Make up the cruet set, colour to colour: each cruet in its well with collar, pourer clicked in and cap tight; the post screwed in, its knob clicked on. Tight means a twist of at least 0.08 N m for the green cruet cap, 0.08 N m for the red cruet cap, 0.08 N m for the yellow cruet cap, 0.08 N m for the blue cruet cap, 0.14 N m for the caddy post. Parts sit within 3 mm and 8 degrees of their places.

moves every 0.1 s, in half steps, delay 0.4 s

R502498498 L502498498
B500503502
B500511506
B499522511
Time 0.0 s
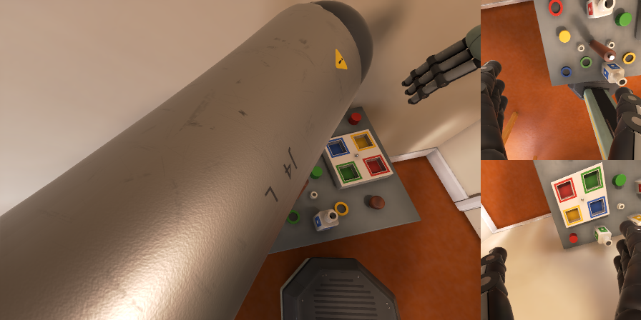C566 R599590331501600500400501503126t500425645i523574647m500574647r477574647e650509273 L505602297500600500600500497126t500576645i523426647m500426647r477426647e476508229

B499533516
B499542521
B498550526
B497555529
R502498496 B497558530
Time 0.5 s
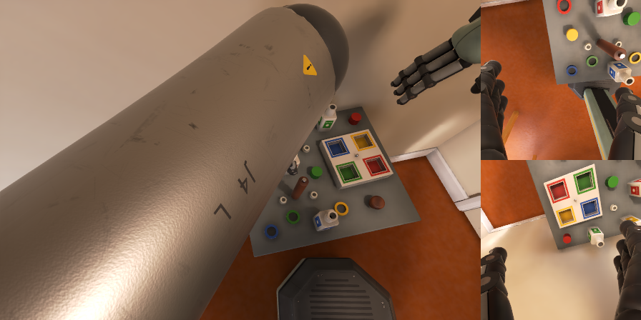C566 R591590331500600500400500501126t500425645i523574647m500574647r477574647e643509274 L498602295500600500600500499126t500576645i523426647m500426647r477426647e471508227

B497560531
B497558530
B498555529
B498550526
B498543522
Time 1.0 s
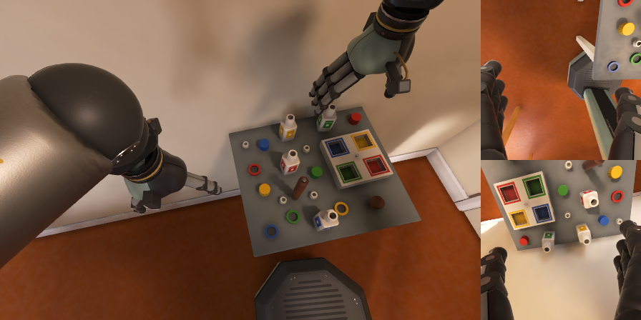C566 R546590328501600500400501491126t500425645i523574647m500574647r477574647e608509277 L457602282501600500600499510126t500576645i523426647m500426647r477426647e440508214

B499535518
B500524513
B500514508
hold
hold
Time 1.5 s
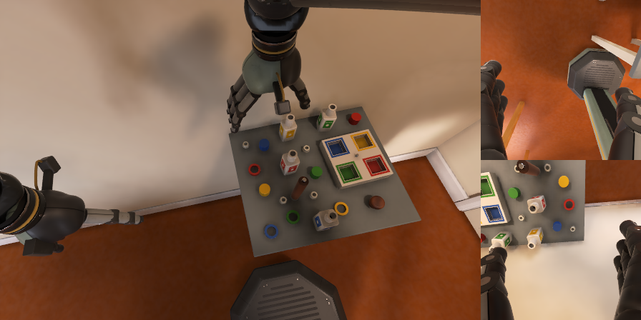C566 R505590321501600500402501481126t500425645i523574647m500574647r477574647e571509277 L421602267501600500598499519126t500576645i523426647m500426647r477426647e410508196

hold
hold
hold
Rt500501500i500499500m500499500r500499500
R504498498t500505500i500495500m500495500r500495500
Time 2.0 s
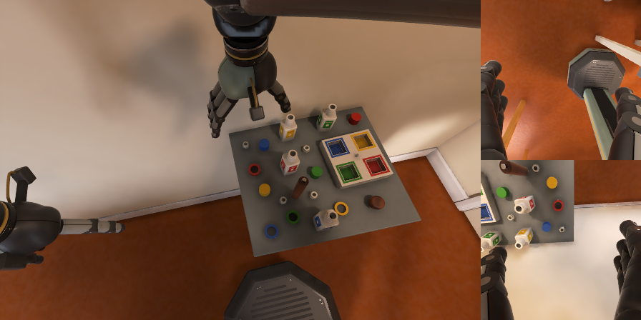C566 R499590320501600500402501479126t500425645i523574647m500574647r477574647e562509276 L416602264500600500598500521126t500576645i523426647m500426647r477426647e403507192

Rt500508500i500492500m500492500r500492500
Rt500510500i500490500m500490500r500490500
Rt500510500i500490500m500490500r500490500
Rt500508500i500489500m500489500r500489500 L502498498
Rt500507499i500489499m500489499r500489499
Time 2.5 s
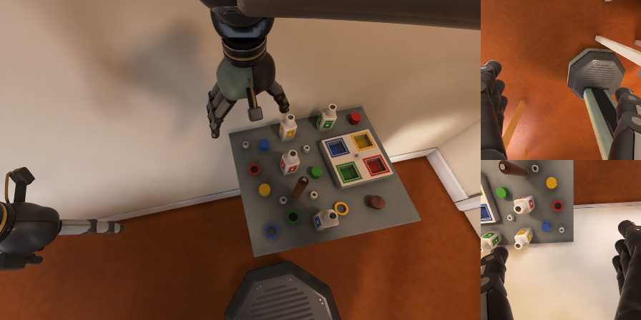C566 R498590320501600500402501479125t500427645i523570647m500570647r477570647e561509276 L415602264501600500598499521126t500576645i523426647m500426647r477426647e403508192

Rt500506499i500489499m500489499r500489499
Rt500506500i500489500m500489500r500489500
Rt500507499i500489500m500489500r500489500
Rt500508499i500489500m500489500r500489500
Rt500509500i500489500m500489500r500489500
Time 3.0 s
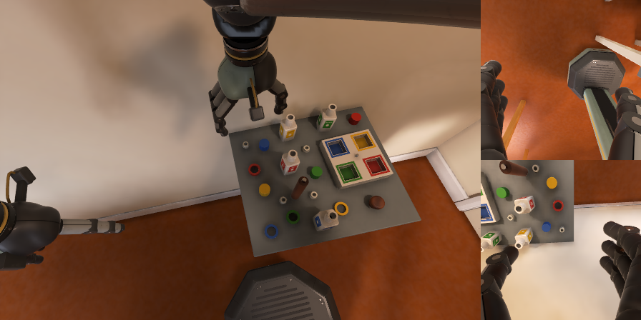C566 R498590320501600500402501479099t500439646i523556647m500556647r477556647e561509276 L415602264501600500598499521126t500576645i523426647m500426647r477426647e403508192

Rt500510500i500495500m500495500r500495500
Rt500510500i500496500m500496500r500496500
Rt500511500
Rt500500501
Rt500509499i500493499m500493499r500493499
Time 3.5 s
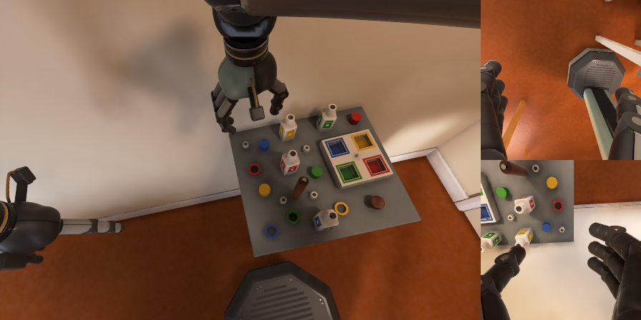C566 R498590320501600500402501479072t500449645i523539646m500539646r477539646e561509276 L415602264500600500598499521126t500576645i523426647m500426647r477426647e403508192

Rt500502500i500499500m500499500r500499500
Rt500505499
Rt500502500
hold
hold
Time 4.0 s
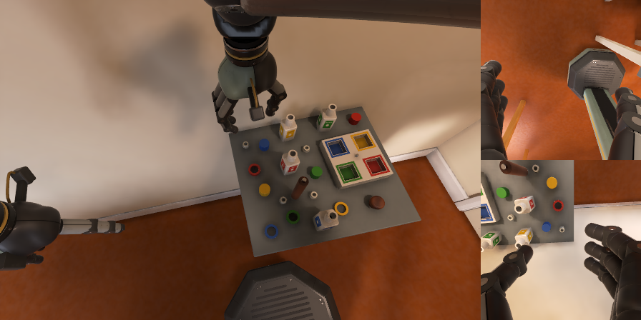C566 R498590320501600500402501479061t500457645i523536646m500536646r477536646e561509276 L415602264500600500598499521126t500576645i523426647m500426647r477426647e403508192

hold
hold
hold
R502496498
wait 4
R504498498
hold
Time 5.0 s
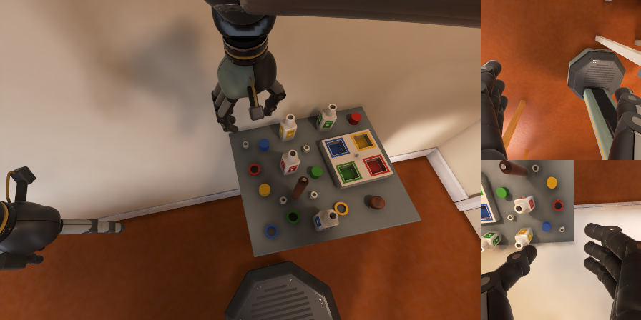C566 R498589320501600500402501479055t500462645i523535646m500535646r477535646e561509276 L415602264500600500598499521126t500576645i523426647m500426647r477426647e403508192

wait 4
R502496498
hold
hold
hold
R506502500
R517520513
R530544528
R545566543502500502500
R556580554504498502500
R562586560504498502500
